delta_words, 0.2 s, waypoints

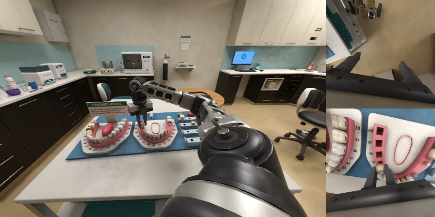R -110 338 468, 0 100 0, 87 0 49, 22. L -444 47 -166, 0 100 0, -53 0 -85, 110. Base. Head -58 28. Camera 1287, 0 47 88, 100 0 0

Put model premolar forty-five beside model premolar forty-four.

R down 1 close 22 B500500500 E500500
